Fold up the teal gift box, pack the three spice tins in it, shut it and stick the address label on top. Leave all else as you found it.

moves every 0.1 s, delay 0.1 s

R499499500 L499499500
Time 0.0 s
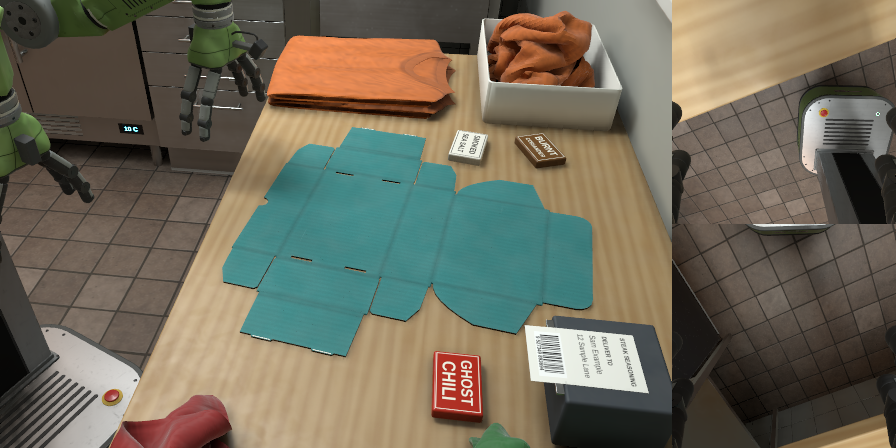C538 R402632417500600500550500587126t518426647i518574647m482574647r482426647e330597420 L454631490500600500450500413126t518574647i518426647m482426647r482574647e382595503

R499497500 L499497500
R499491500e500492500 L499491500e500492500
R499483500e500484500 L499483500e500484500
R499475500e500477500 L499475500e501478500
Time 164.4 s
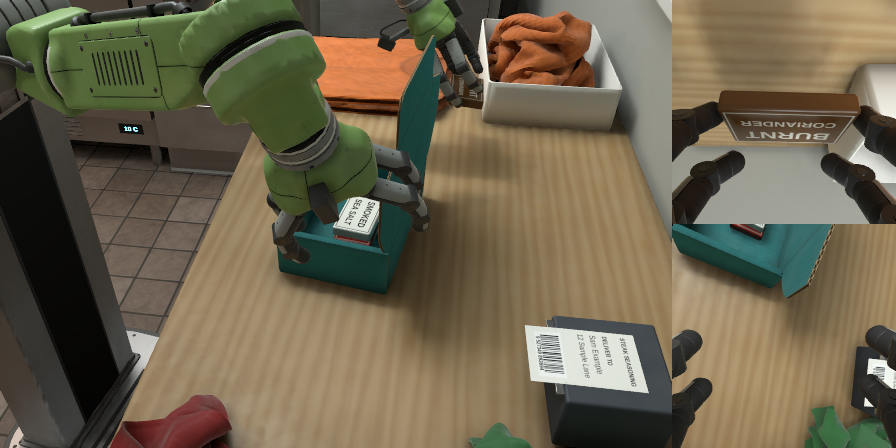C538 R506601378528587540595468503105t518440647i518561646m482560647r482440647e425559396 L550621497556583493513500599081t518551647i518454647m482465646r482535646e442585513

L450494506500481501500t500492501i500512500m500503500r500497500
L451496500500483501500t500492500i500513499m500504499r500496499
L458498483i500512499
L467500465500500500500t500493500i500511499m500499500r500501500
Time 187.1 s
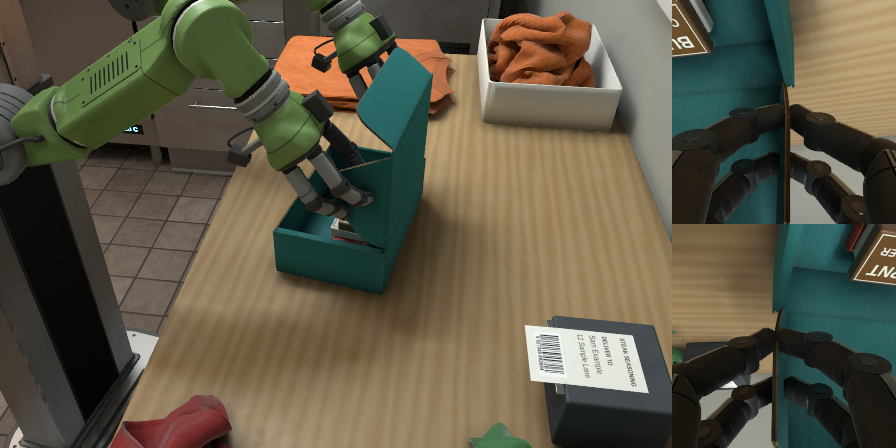C538 R506617410562578490516500599000t519490646i518502645m482505645r482492645e398602421 L524617463557578472544500590000t518507645i518495645m482492646r482505646e422588513

R492506509497514487500e473509502 L488506497495486489500
R491506508497511486500e471508499 L488507499494489488500e479507514
R492506506497507487500e473506498 L490507500494493489500e481505514
R494506504498504488500i500469478m500468478e475503497 L492507500495496490500e490500508
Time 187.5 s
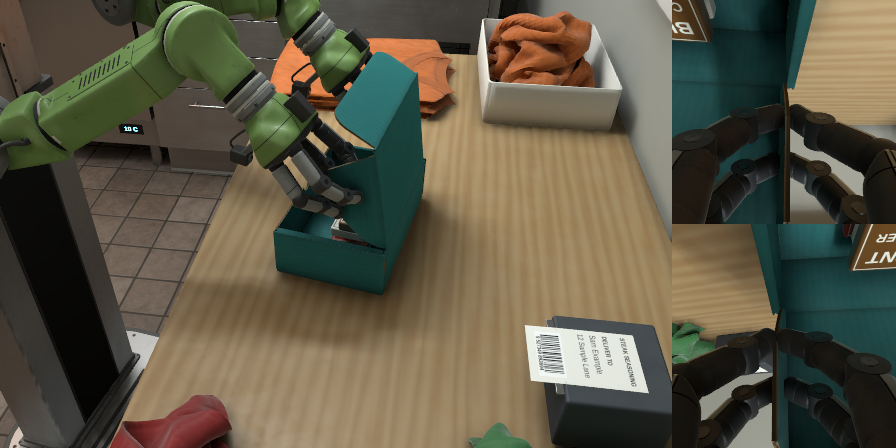C538 R503619413570567474536499593000t518490646i518502645m482505645r482492645e388605422 L521619462572567481524502597000t518507645i518495645m482492646r482505646e413591517

R494506503498503488500 L493507500496496490500
R494506503498503488500 L493507501496497490500
R494506503497502489500 L493508502496499490500
R494506502497500489500 L494508502497500490500
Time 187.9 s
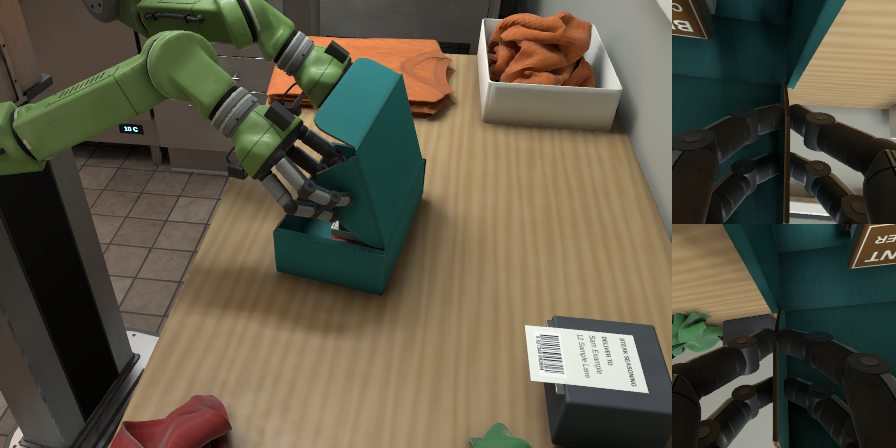C538 R501621414578554468541496591000t518490646i518502645m482505645r482492645e379606420 L518621462582554481519505598000t518507645i518495645m482492646r482505646e408593522

R494507501496500489500 L494508502497500490500
R494508501496500487500 L494509503496499489500
R493510502495500485500 L493512503495499486500
R493511502495500485500 L494513503496500486500
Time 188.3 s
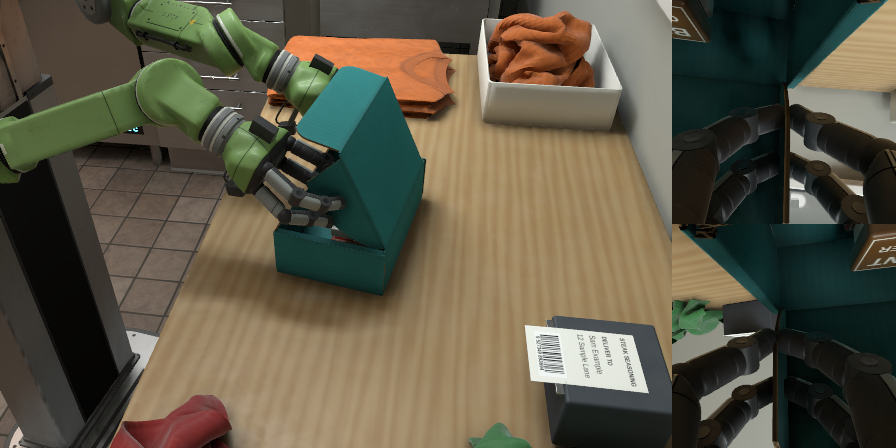C538 R499624414584541465540494591000t519490646i518502645m482505645r482492645e372606418 L516623462589541479520507598000t518507645i518495645m482492646r482504646e403595527

R495509502496500487500 L495511502496500488500
R497505502497500491500 L497508502497500492500
R498502501499500495500 L498505501499500496500
hold
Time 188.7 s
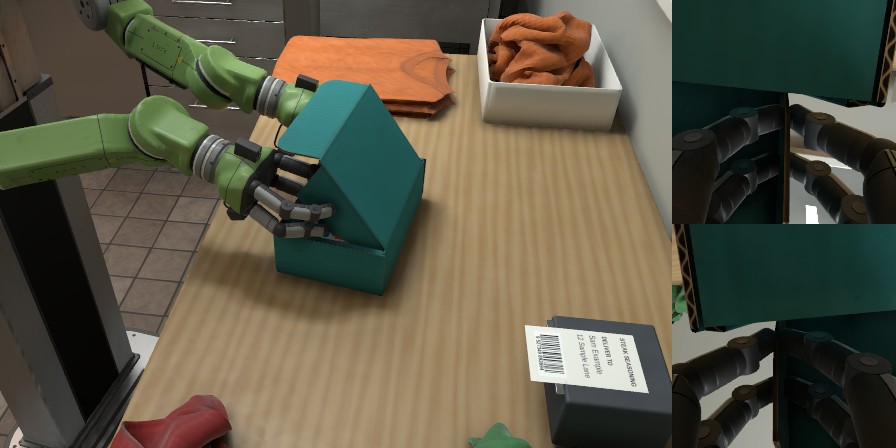C538 R497627415590524463539493592000t519490646i518502645m482505645r482492645e368606416 L514627463594524477521508597000t518507645i518495645m482492646r482505646e401600530

R500499500
hold
Rt500513494i500483491m500482491r500518491
Rt500501500i500499500m500499500r500501500
Rt500499500i500501500m500501500r500499500
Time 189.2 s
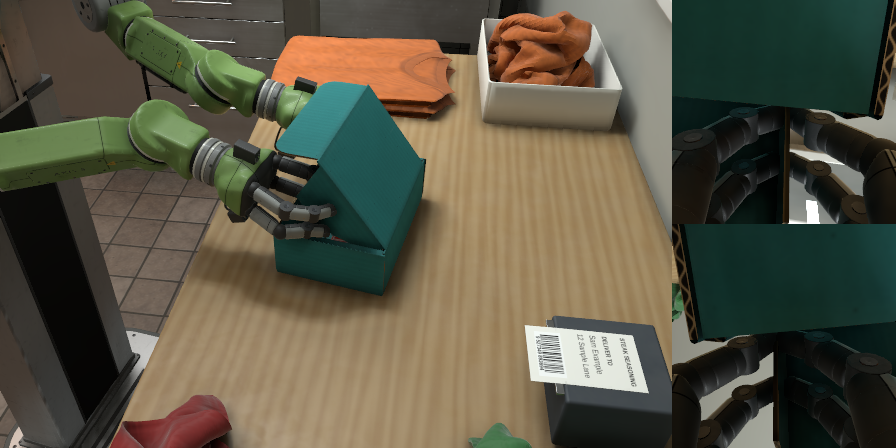C538 R497627415590523463539492592000t519490646i518502645m482505645r482492646e367606415 L514627463595522477522508597000t518507645i518495645m482492646r482505646e400600530

Rt500499500i500501500m500501500
R499499500t500499499i500502499m500502499r500499499
Rt500499499i500502499m500502499r500499499
Rt500492499i500514500m500511500r500492499
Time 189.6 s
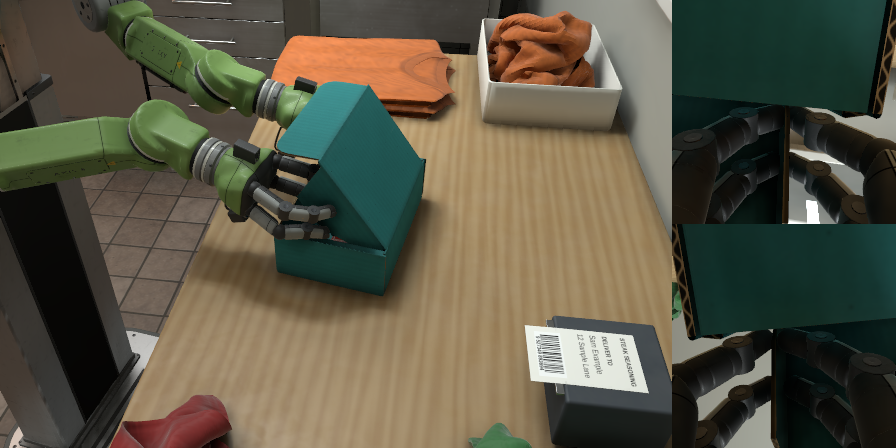C538 R497627415590523463539492592002t519486647i518504645m482507646r482489646e367606415 L514627463595522477522508597000t518507645i518495645m482492646r482505646e400600530

Rt500485500i500520502m500517501r500484500
Rt500479499i500522501m500520501r500481500
Rt500489500i500515501r500488501
Rt500499500 Lt500476485i500533477r500466475
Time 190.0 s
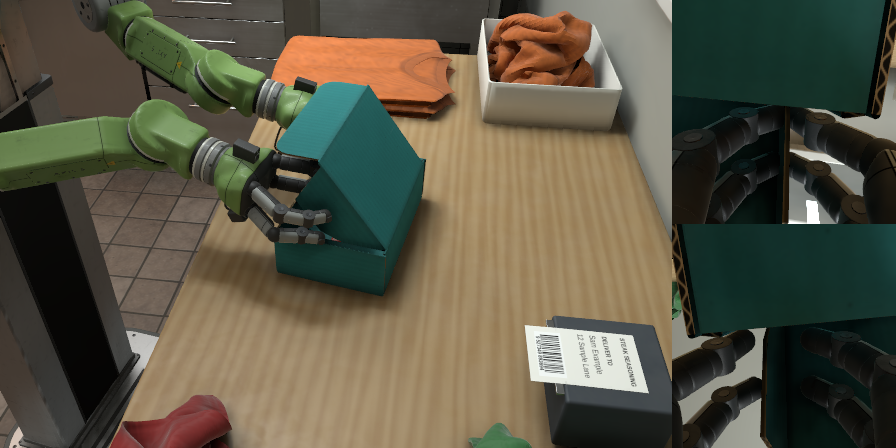C538 R497627415590522463539492592036t519470646i518522646m482522646r482475646e367606415 L514627463595522477522508597000t518507645i518495645m482492646r482505646e400600530

hold
hold
R500500500
hold
hold
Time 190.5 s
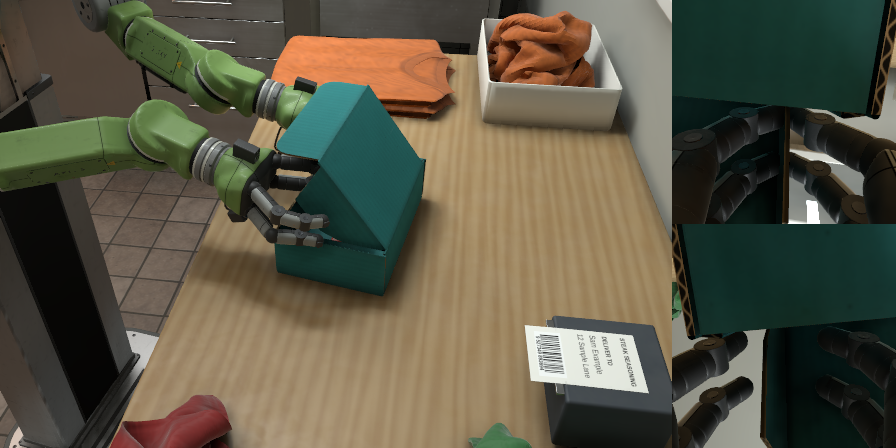C538 R497627415590522463539492592044t519469646i518530647m482530646r482470647e367606415 L514627463595522477522508597000t518507645i518495645m482492646r482505646e400600530

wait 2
R490497503
R474493510
R461487511499500503500
R456481504497500508500
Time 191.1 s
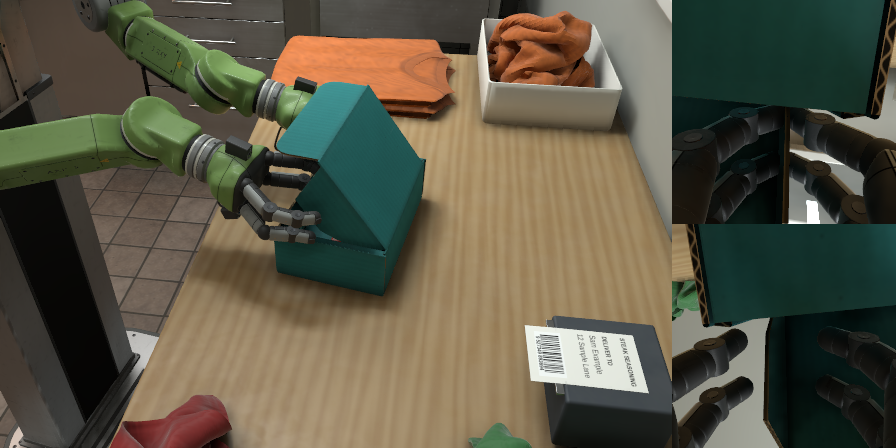C538 R493626417590523463539492592044t519469646i518530647m482530646r482470647e364605413 L514627463595522477522508597000t518507645i518495645m482492646r482505646e400600530

R460475491495500516500
R467470478492501523500
R474467471491500527500
R479466471490498529500
